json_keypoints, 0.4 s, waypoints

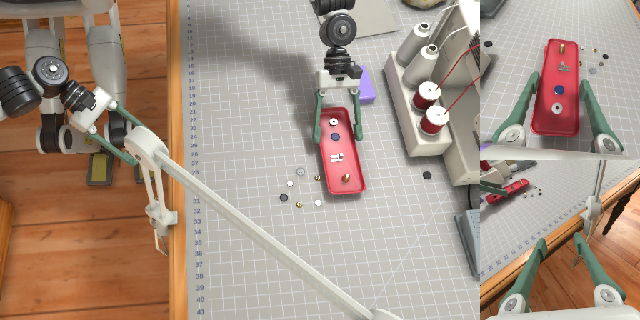R 389 244 74, 47 70 -54, 83 -56 0, 60. L 376 723 41, 78 -2 -63, -1 -100 1, 89. Camera 883 439 979, -44 4 -90, 8 100 0
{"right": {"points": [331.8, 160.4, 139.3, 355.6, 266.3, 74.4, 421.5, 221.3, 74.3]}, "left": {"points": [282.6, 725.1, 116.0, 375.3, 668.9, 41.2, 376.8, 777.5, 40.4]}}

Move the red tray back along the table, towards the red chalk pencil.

{"right": {"points": [331.8, 160.4, 139.4, 355.5, 266.4, 74.5, 421.4, 221.5, 74.4]}, "left": {"points": [280.7, 798.9, 115.9, 377.3, 753.4, 40.5, 370.3, 856.9, 40.4]}}
